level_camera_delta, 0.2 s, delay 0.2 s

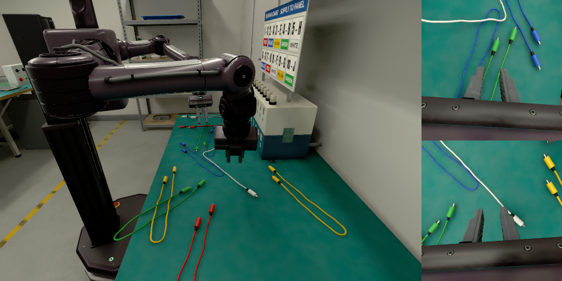R 65 331 520, 4 91 41, 100 0 -9, 24. L -45 357 897, 11 82 -56, -98 -1 -20, 23. Base. Camera 449, -1 46 89, 100 2 0

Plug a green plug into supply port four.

R479485512514564495500 L509527429500526500500 B500500500
